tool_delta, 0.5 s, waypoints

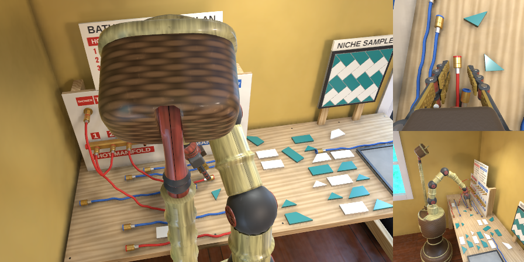R 9 990 954, 31 92 24, 37 12 -92, 38. Base. Camera 1057, -2 62 78, 100 3 0

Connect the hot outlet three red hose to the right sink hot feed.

R500497547499502502500 B500500500
